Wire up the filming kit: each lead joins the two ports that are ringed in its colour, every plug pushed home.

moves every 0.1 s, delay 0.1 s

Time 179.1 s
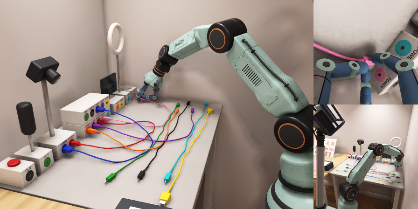C520 R486611567449584518421446528012t500496633i517509646m484509647e564529487

R498503501
R499502500
hold
hold
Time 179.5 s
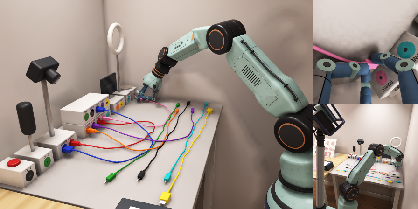C520 R485612567449584518421446528011t500497631i517509646m484509647e563530488

hold
Ri483491493m517490492
hold
Ri483491492m515491492
Ri481491489m518491489
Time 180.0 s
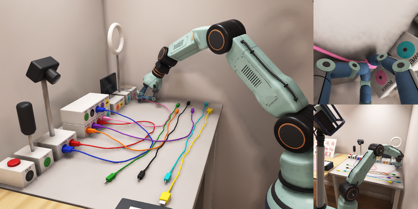C520 R485612567449584518421446528003t500497632i512506646m489505645e563530488

Rm519491489
hold
Rm518492489
hold
hold
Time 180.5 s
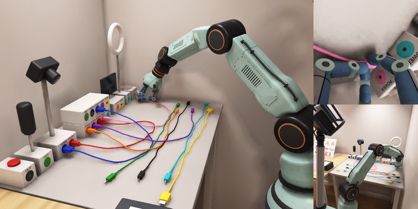C520 R485612567449584518421446528003t500496632i512505646m490504645e563530488

R502492499502499498500
R503483500505499496500
R504476505509499494500
R504477510511499492500
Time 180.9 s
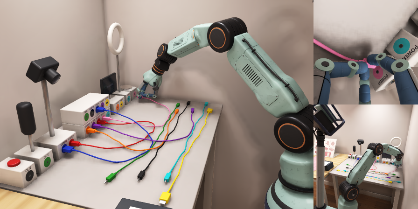C520 R486607568452585522419447524003t500495632i512504645m489503645e564529486

R502485512509500492500
R500494511506500495500
R500500507503500498500
R500500503502500499500
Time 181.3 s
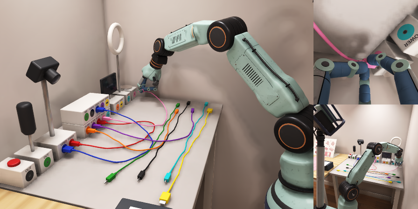C520 R487602573459586531414452518003t500495633i512504645m489503645e563528485

hold
hold
R499504500499501498500
R498508499499503496500
